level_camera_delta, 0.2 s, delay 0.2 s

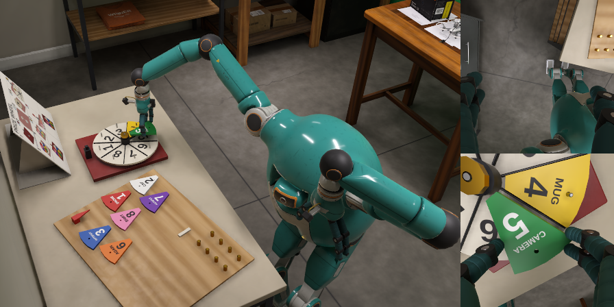R -304 1339 1660, 1 100 2, 8 -2 100, 74, tips 0 -50 145, 12 41 147, -12 41 147. L 255 1015 844, 0 100 0, -62 0 79, 126, tips 0 75 145, 12 -74 147, -12 -74 147. Base. Camera 1426, 2 67 75, 100 -3 0

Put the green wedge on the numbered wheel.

R502516499501498503485t500508500i500495500m500493499 L500500500
